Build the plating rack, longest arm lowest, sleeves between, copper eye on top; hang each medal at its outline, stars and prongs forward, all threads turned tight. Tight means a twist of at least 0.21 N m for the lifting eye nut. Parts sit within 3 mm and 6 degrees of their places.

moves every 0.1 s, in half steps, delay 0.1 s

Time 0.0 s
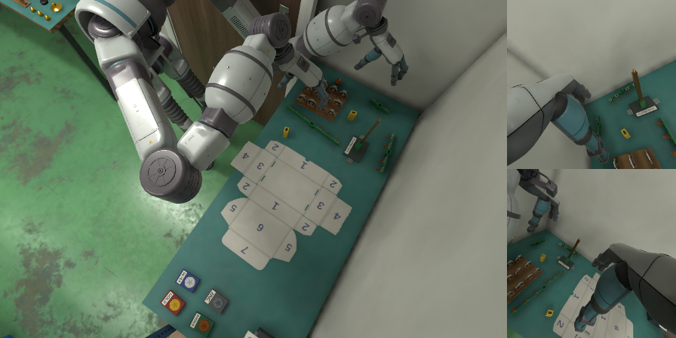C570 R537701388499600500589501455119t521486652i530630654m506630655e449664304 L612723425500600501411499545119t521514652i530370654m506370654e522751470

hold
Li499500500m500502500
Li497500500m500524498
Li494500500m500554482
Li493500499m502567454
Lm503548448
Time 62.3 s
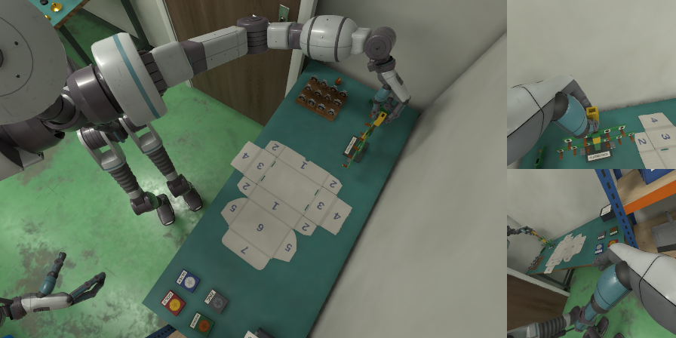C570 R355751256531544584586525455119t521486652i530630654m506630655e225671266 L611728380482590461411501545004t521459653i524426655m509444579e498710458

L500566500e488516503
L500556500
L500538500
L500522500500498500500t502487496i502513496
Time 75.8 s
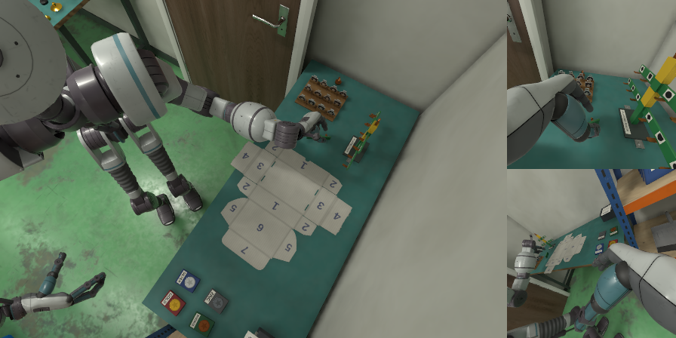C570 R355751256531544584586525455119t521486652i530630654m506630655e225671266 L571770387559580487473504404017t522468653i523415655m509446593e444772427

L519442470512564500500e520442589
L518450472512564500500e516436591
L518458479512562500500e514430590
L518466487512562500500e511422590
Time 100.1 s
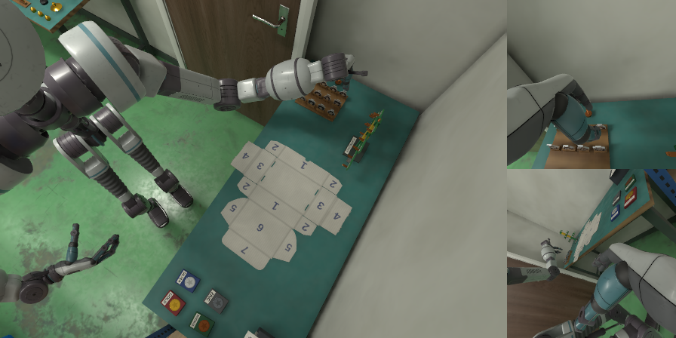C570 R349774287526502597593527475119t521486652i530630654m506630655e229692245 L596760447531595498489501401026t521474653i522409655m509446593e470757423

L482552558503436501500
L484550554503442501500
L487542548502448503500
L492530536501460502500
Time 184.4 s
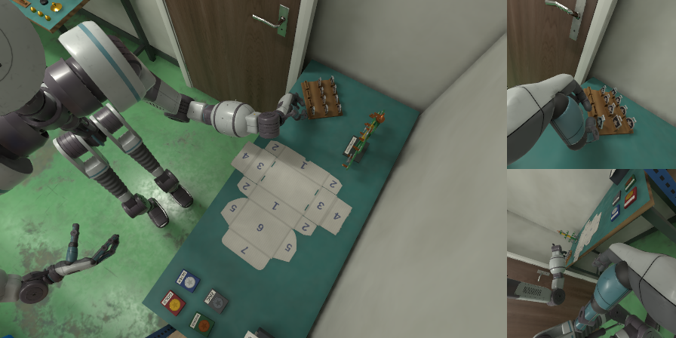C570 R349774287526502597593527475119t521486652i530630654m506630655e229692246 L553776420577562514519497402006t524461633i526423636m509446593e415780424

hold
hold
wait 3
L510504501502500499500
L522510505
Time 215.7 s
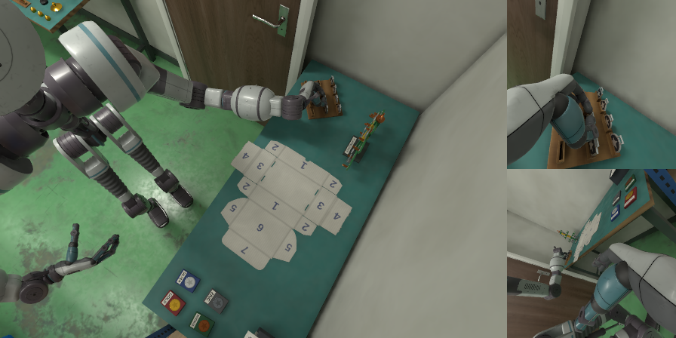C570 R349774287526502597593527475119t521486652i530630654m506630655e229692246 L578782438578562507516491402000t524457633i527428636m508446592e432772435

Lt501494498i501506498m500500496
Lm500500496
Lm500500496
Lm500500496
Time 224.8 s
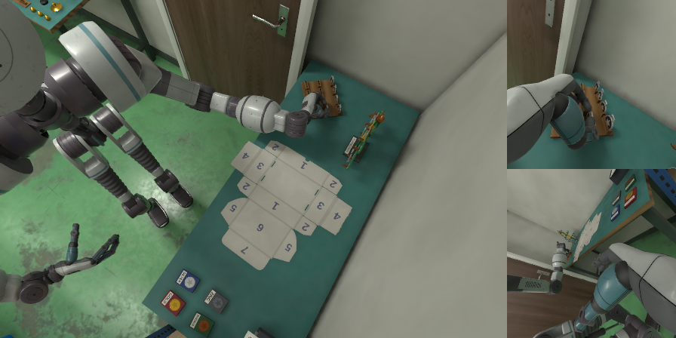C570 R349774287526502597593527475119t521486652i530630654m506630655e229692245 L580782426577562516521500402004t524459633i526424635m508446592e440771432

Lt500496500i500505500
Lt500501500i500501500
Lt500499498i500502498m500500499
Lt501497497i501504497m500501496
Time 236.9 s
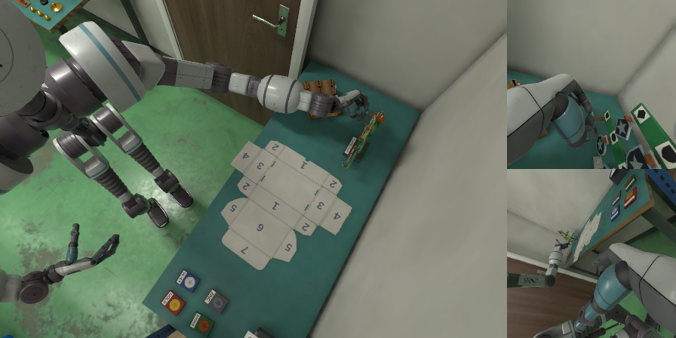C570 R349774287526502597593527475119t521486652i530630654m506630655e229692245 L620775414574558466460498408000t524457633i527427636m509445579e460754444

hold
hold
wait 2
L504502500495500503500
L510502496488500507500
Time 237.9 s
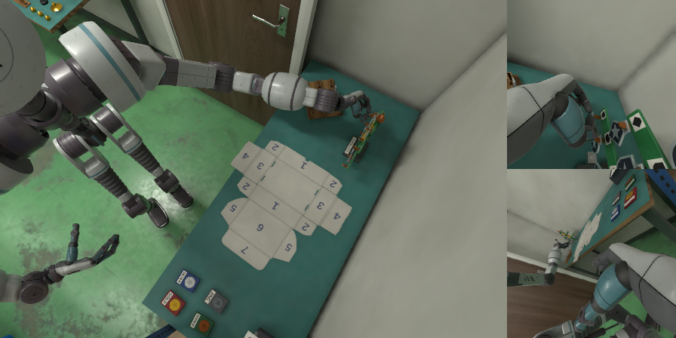C570 R349774287526502597593527475119t521486652i530630654m506630655e229692245 L622776412569559459460483410000t524457633i527427636m509445579e464752443

L514502492493500504500
L510504494t501496498i501504498
L507502496t500499499i500501499
Lt500501500i500499500
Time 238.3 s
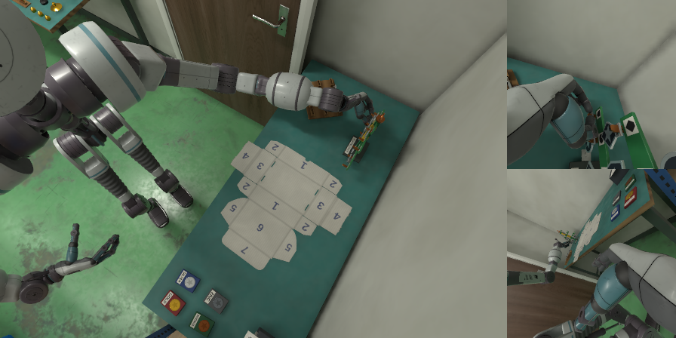C570 R349774287526502597593527475119t521486652i530630654m506630655e229692245 L625776410568559456461479411000t524457633i527427635m509445579e467751441

hold
Lt500501500i500498500
Lt500502500m500500501
Lm500501507
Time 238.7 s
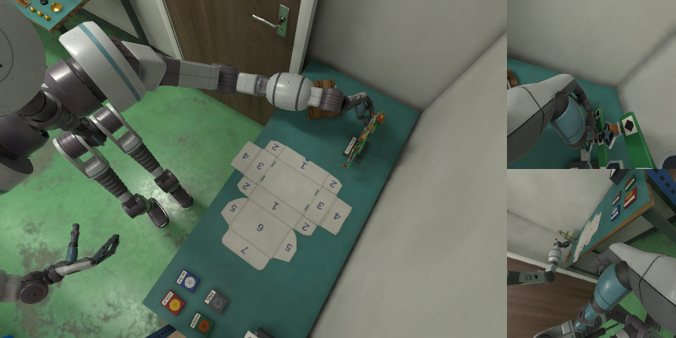C570 R349774287526502597593527475119t521486652i530630654m506630655e229692245 L625776410568559456461479410002t524457633i527426635m509445579e468751440

Lt500501500m500502509
Lm500501509
Lm500500507
Lm500499505
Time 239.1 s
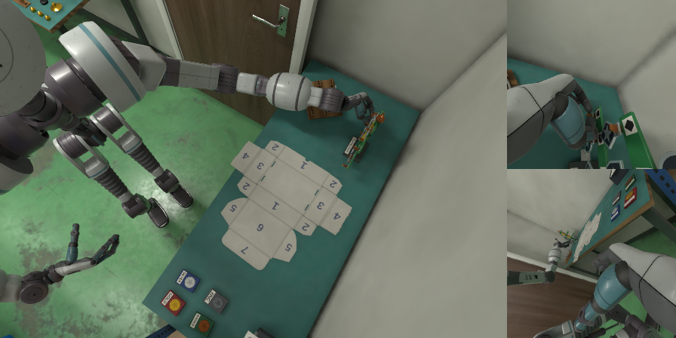C570 R349774287526502597593527475119t521486652i530630654m506630655e229692245 L625776410568559456461479410003t524459633i527425635m509446589e467751440

hold
hold
Lm500500501
hold
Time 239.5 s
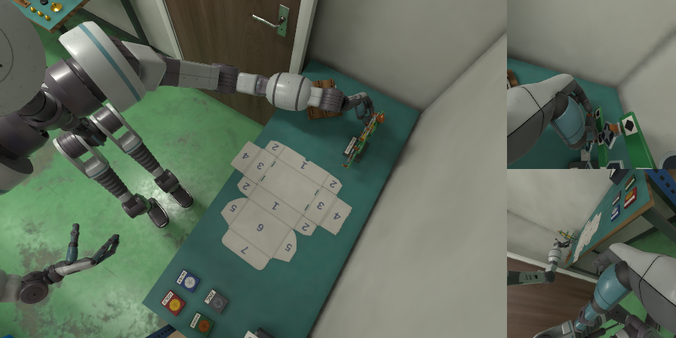C570 R349774287526502597593527475119t521486652i530630654m506630655e229692245 L625776410568559456461479410003t524459633i527425635m509446592e467751440

hold
hold
L490494506e493494516
L477486516t500501500i499498500
L458480531503494501500t500502500
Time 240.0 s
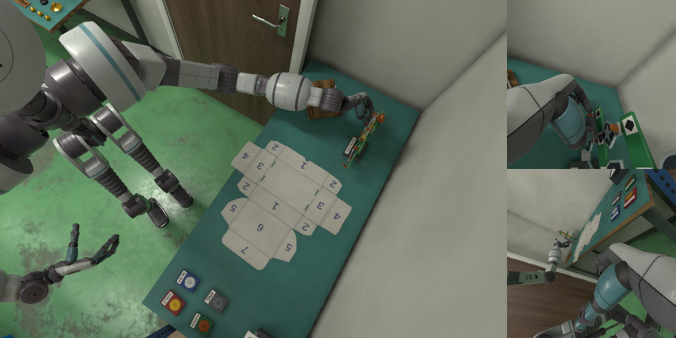C570 R349774287526502597593527475119t521486652i530630654m506630655e229692246 L625776410568560456461479410003t524459633i527425635m509446593e467750441

L439484545506486501500
L425494558507474500500i500499500e440528521
L420504568511466498500e437532513
L417510571512464500500e439534505
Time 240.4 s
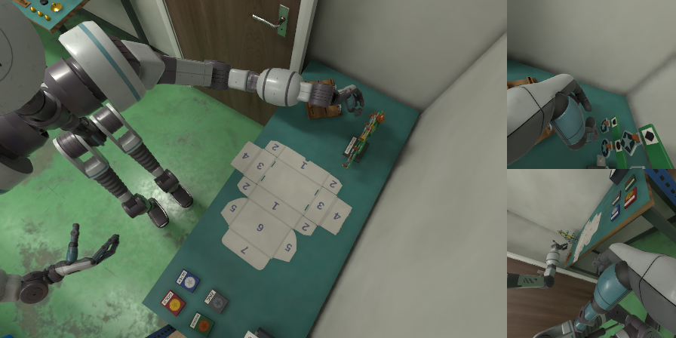C570 R349774287526502597593527475119t521486652i530630654m506630655e229692246 L613773419571561465470482406006t524461633i526423635m509446593e457754447

L417510571512462500500e442532501
L417508571512462500500e448528499
L417510571513462499500e451526497
L425510565512464500500e457522496
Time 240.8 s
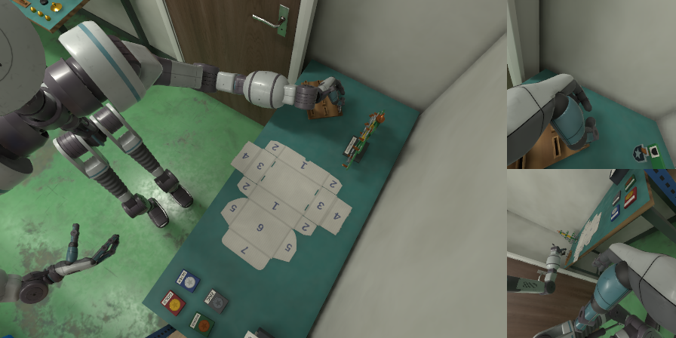C570 R349774287526502597593527475119t521486652i530630654m506630655e229692246 L595775435578562490496490401006t524461633i526423635m509446593e445760448

L434510557510468501500e466516495
L453504541507476500500e479510497
L472506527506484501500
L487502513
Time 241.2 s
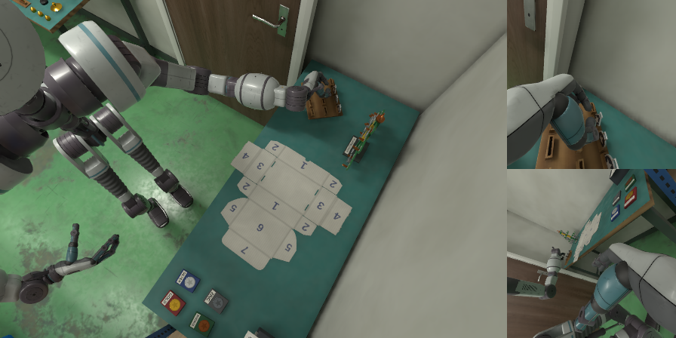C570 R349774287526502597593527475119t521486652i530630654m506630655e229692246 L581776448578562511517496402006t524461633i526423635m509446593e436764448

hold
L500500500502498499500
hold
L500502500
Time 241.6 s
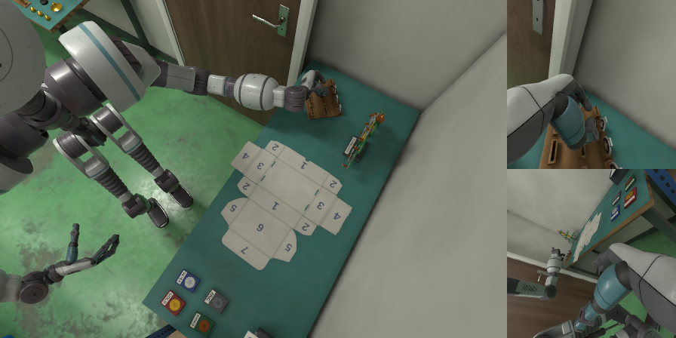C570 R349774287526502597593527475119t521486652i530630654m506630655e229692246 L580776450577562515521498402006t524461633i526423635m509446593e436764447

hold
hold
hold
L510504501
L521510503501502502500
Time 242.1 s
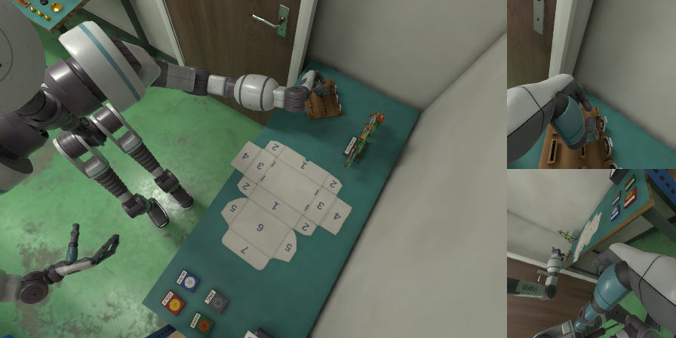C570 R349774287526502597593527475119t521486652i530630654m506630655e229692246 L580776450577562515521498402006t524461633i526423635m509446593e436764447

L532514506503502501500
L539518506
L539516506503500501500e530490495
L532514506
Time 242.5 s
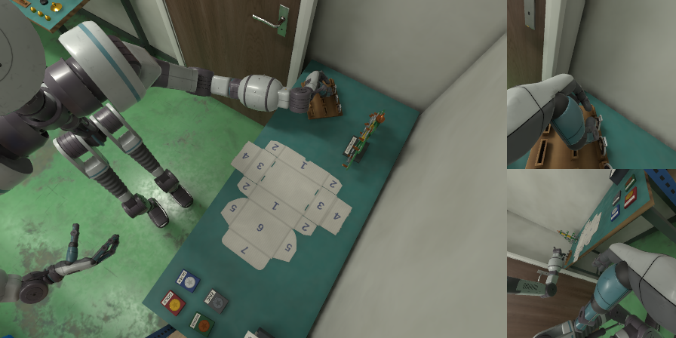C570 R349774287526502597593527475119t521486652i530630654m506630655e229692246 L586779451577562515520499402006t524461633i526423635m509446593e440763446

L524510504
L517506501
hold
hold
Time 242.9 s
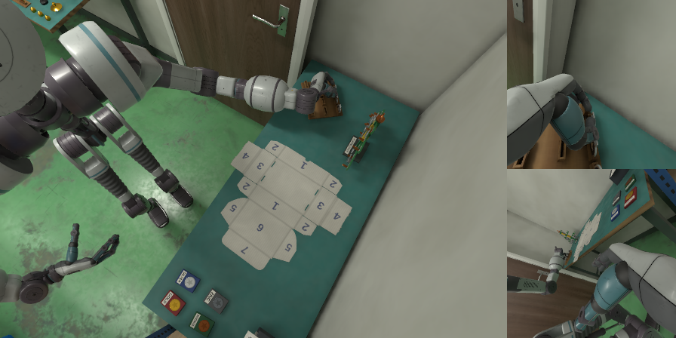C570 R349774287526502597593527475119t521486652i530630654m506630655e229692246 L591782452577562516520500402006t524461633i526423635m509446593e445762445

L500500500t500498500i500502500
Lt500495500i500505500
Lt500495500
Li501505500
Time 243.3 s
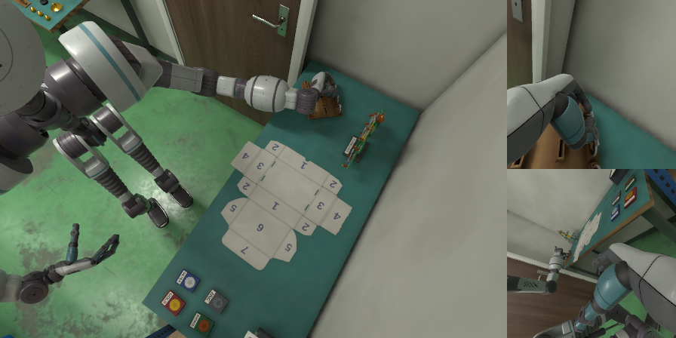C570 R349774287526502597593527475119t521486652i530630654m506630655e229692246 L592782452577562516520500402003t524459633i526425635m509446593e445762445

Lt501497500i501505500
Lt500501499i500502499
Lt501498498i501503498m500500498
Lt501496497i501504497m500501496
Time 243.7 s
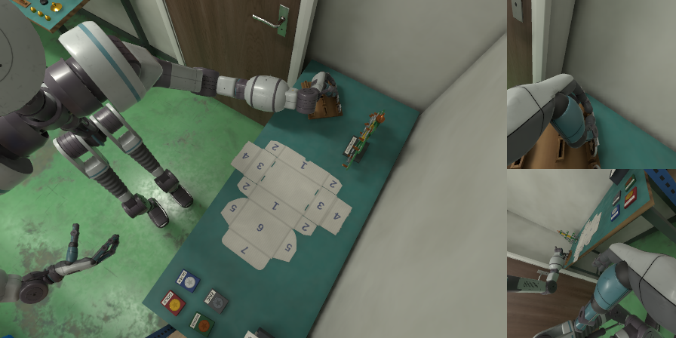C570 R349774287526502597593527475119t521486652i530630654m506630655e229692245 L592782452577562516520500402000t524457634i527428636m509446593e445762445

Lt501495497
Lt501494497i501506497m500500496
Lm500500496
Lm500500496
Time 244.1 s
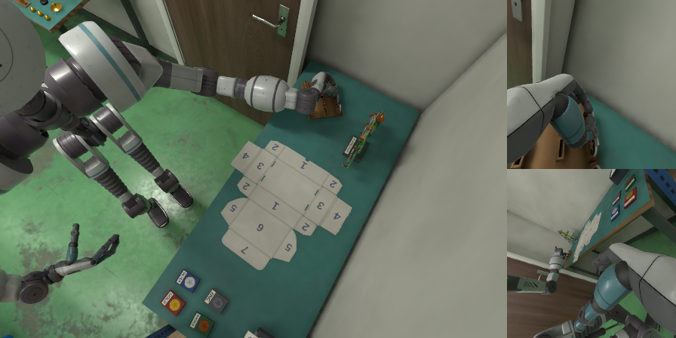C570 R349774287526502597593527475119t521486652i530630654m506630655e229692246 L592782452577562516520500402000t524457633i527428636m509446589e445762445

Lm500500496
hold
L500492500m500500496
L500480500
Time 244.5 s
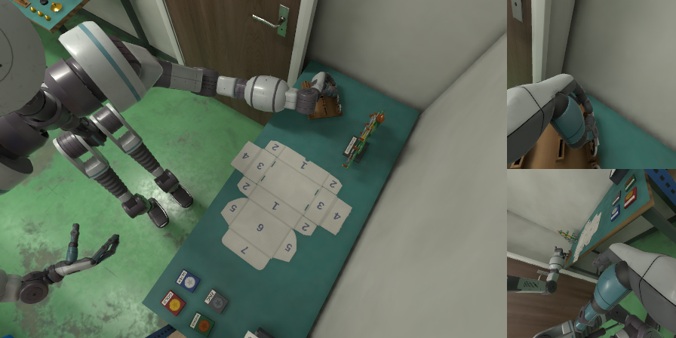C570 R349774287526502597593527475119t521486652i530630654m506630655e229692246 L592782452577562516520500402000t524457633i527428636m509446583e445762445

L501458494499502498500m500500497
L503442489499506498500m500499498e505488516
L505432474497514499500e507484522
L509430457496522500500m500498498e505484523
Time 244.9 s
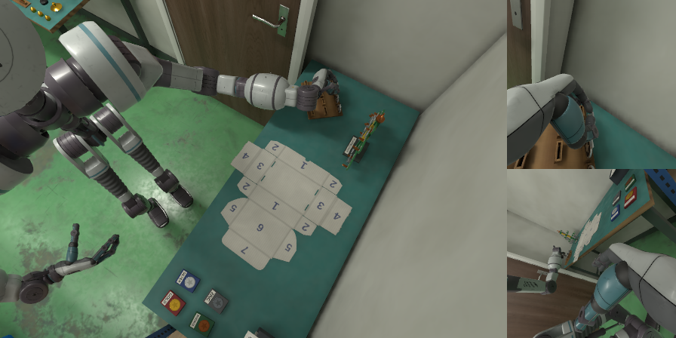C570 R349774287526502597593527475119t521486652i530630654m506630655e229692246 L592774451578561514518500402000t524457633i527428636m509446580e446761446

L508436436494526499500e505488516
L507444420496526498500e507492507
L502460405498524497500e508498497
L499472397499522498500e510500489
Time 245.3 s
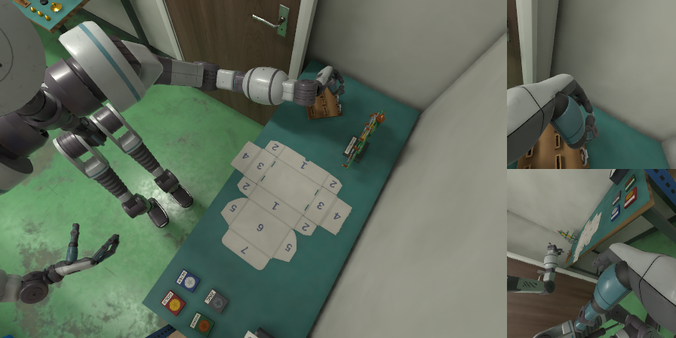C570 R349774287526502597593527475119t521486652i530630654m506630655e229692245 L594759435579561497499496400001t524457633i527428636m509444578e448758449

L496484392499520498500e513504483
L495488390499520498500e514506477
L494496388499518498500e515508474
L494496388501518497500e517506471
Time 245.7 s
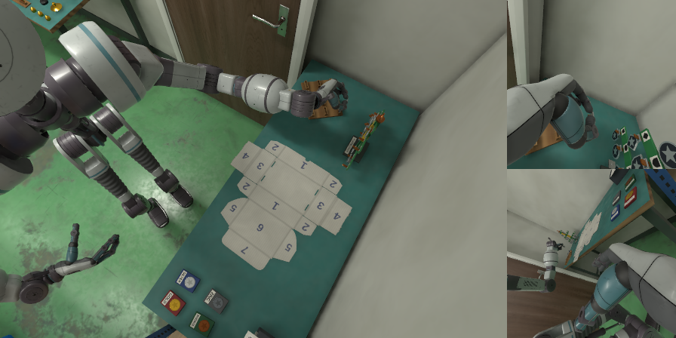C570 R349774287526502597593527475119t521486652i530630654m506630655e229692246 L593756414579560487487496401001t524457633i527428636m509444578e450759446

L494500388501518497500e518508468
L495498390501516497500e519508467
L495498393500516500500e521506466
L495498397500518500500e518504468
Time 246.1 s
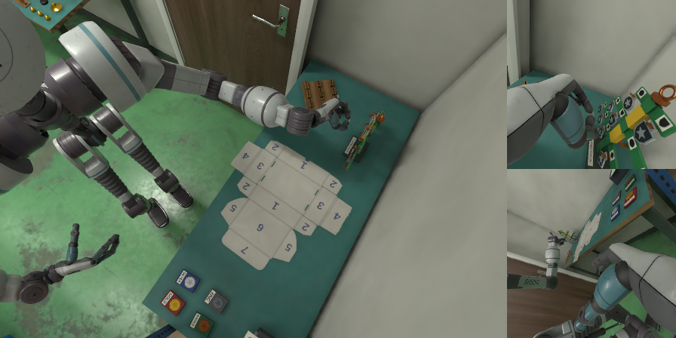C570 R349774287526502597593527475119t521486652i530630654m506630655e229692246 L592756390578559478475498403001t524457633i527428636m509444578e454760439

L495500412499518498500e513504475
L496500429499516498500e508502483
L498500454499512498500e506500491
L500498474499508498500
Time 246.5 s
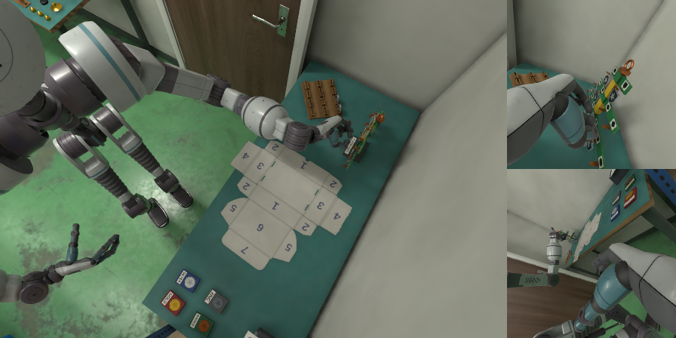C570 R349774287526502597593527475119t521486652i530630654m506630655e229692246 L591756371575559470464498407001t524457633i527428636m509444578e458761433

L500504488
L501500497498502501500
L500500500498502501500
hold
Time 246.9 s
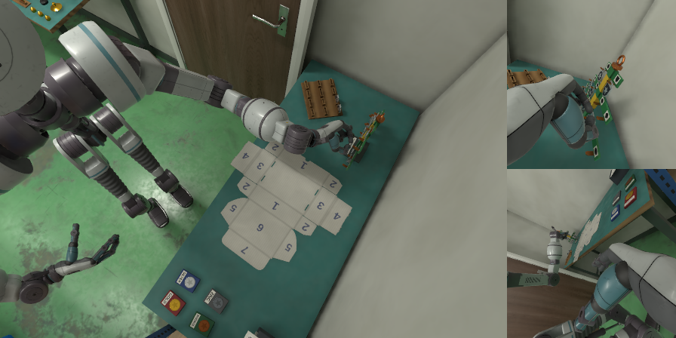C570 R349774287526502597593527475119t521486652i530630654m506630655e229692246 L591756367574558467461498408001t524457633i527428636m509444578e459761432

hold
hold
hold
L505502497501498502500
L510504494502498503500
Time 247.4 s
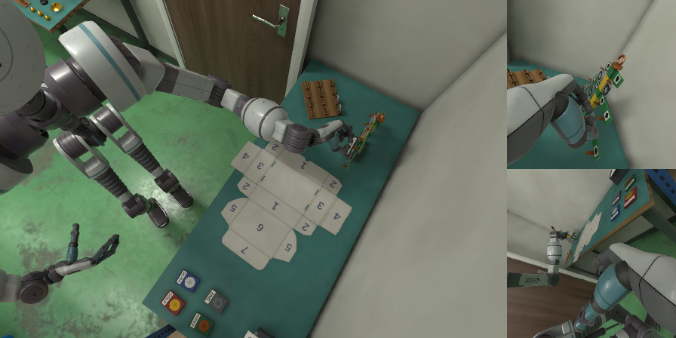C570 R349774287526502597593527475119t521486652i530630654m506630655e229692246 L591756367574558466460497408001t524457633i527428636m509444578e458761432

L514504492502498503500
L515504491
L514502489
L513502490
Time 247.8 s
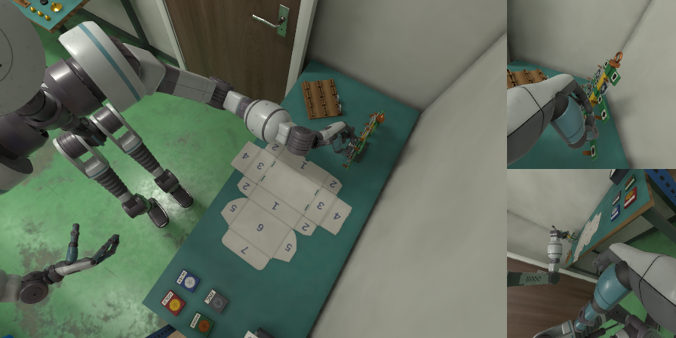C570 R349774287526502597593527475119t521486652i530630654m506630655e229692246 L594757366573560468461498408001t524457633i527428636m509444578e461761429

L512504493
L508504495t500496499i500505498
Lt500499499i500502499
Lt500501500i500499500
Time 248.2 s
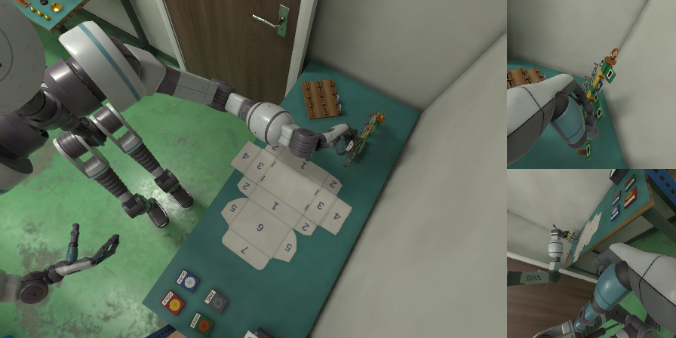C570 R349774287526502597593527475119t521486652i530630654m506630655e229692246 L596757364573560468461498408001t524457633i527428636m509444578e463761427

hold
Lt500501500i500498500
Lt500501500i500497500m500501505
Lm500502509
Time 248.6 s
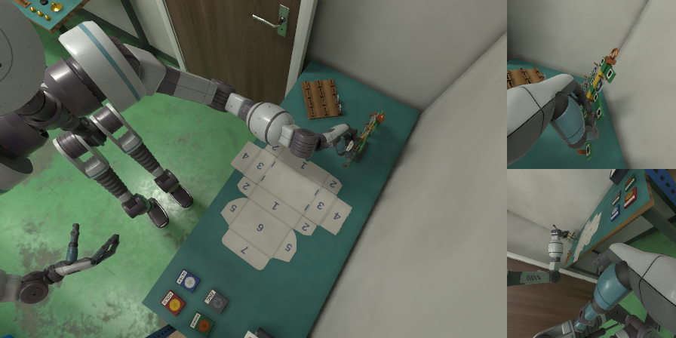C570 R349774287526502597593527475119t521486652i530630654m506630655e229692246 L596757364573560468461498408002t524458633i527427636m509444578e463761427

Lm500501510
Lm500500509
hold
Lm500500503
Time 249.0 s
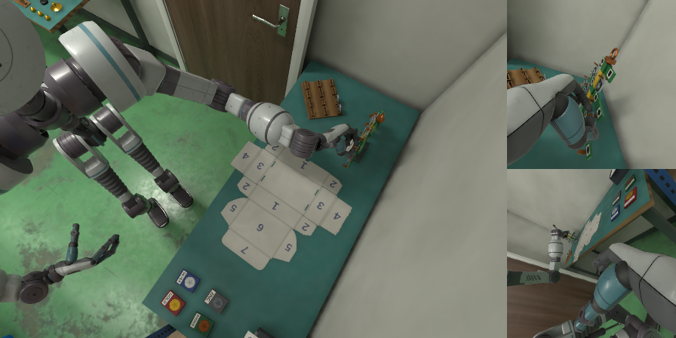C570 R349774287526502597593527475119t521486652i530630654m506630655e229692246 L596757364573560468461498408003t524459633i527425636m509446589e463761427

L498500501i499500500m500500502
L492494505
L482488513500498500500t500501500i499498499e494498518
L473486529500496500500t500502500e488498526
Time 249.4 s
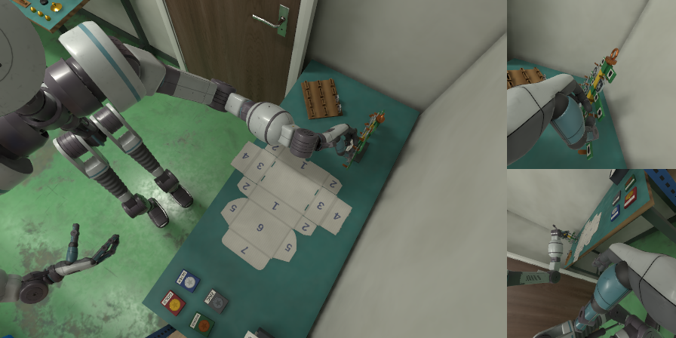C570 R349774287526502597593527475119t521486652i530630654m506630655e229692246 L595757365573560468461498408003t524459633i526425636m509446593e462761428

L469490545501492502500i500498500e478502530
L474506568501486502500e470506528
L483522586500480500500e466508526
L487534597500476500500e463510523
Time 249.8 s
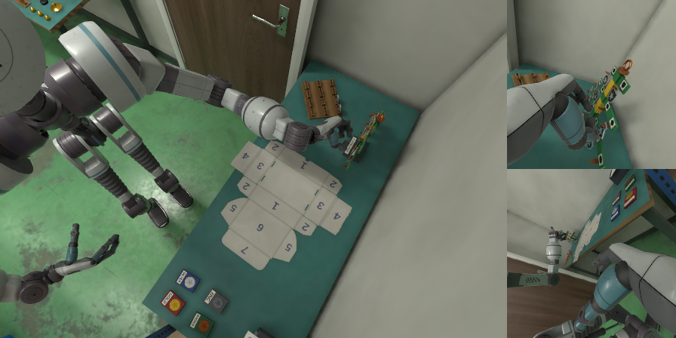C570 R349774287526502597593527475119t521486652i530630654m506630655e229692245 L590756374575560472467498406006t524461633i526423635m509445593e458761433

L487536600501474502500e465510519
L487536600501472502500e468508517
L487536600501472502500e470508516
L487536600501472502500e471508513
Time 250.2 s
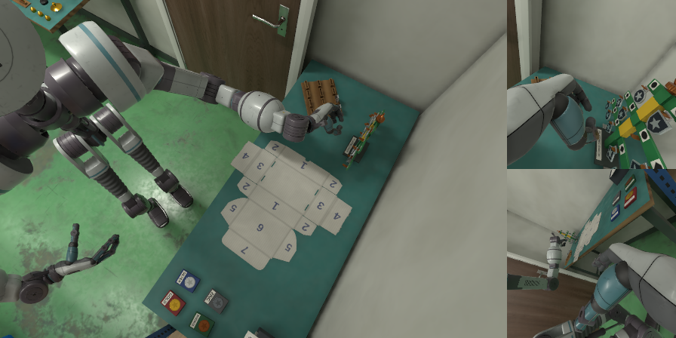C570 R349774287526502597593527475119t521486652i530630654m506630655e229692246 L587763395578561486484497401006t524461633i526423635m509445593e450763438

L488536602501474502500e472508512
L488534602500474500500e476506510
L487534600500472500500e478504509
L487532593501474502500e484504508
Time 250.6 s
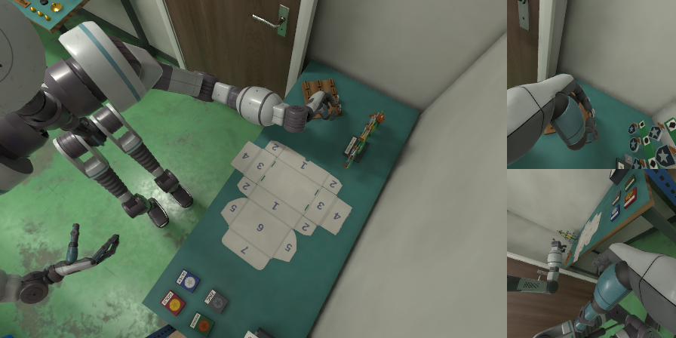C570 R349774287526502597593527475119t521486652i530630654m506630655e229692245 L584770417579561500503497400006t524461633i526423635m509445593e444765441

L489528580501478502500e489502505
L492522559501484502500
L497510537502490499500
L498506515503494501500
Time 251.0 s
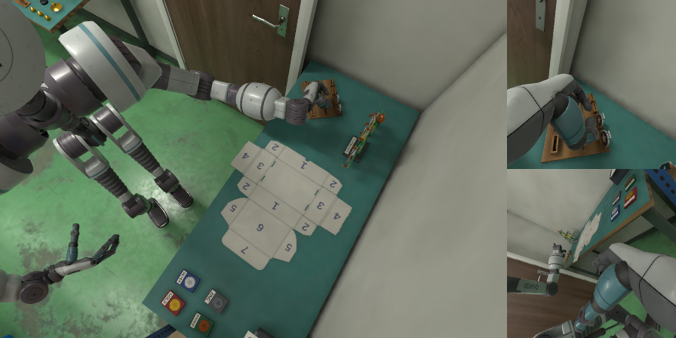C570 R349774287526502597593526475119t521486652i530630654m506630655e229692246 L581776435578562512518497402006t524461633i526423635m509445593e441765443

hold
L500500500
hold
hold
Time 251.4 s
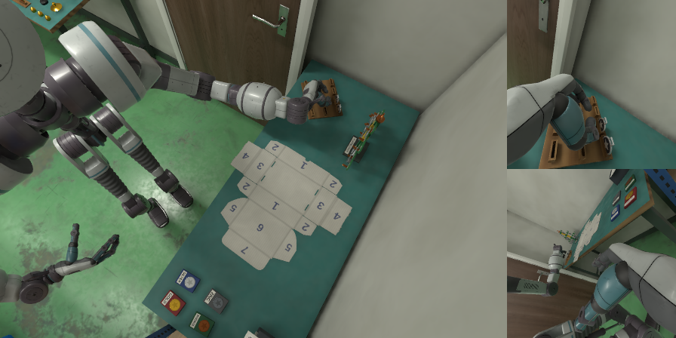C570 R349774287526502597593527475119t521486652i530630654m506630655e229692246 L581777437577562515521498402006t524461633i526423635m509445593e441765442

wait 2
L510504501
L520510502503500501500
L534518505507502500500
L541522505507502500500e531488497
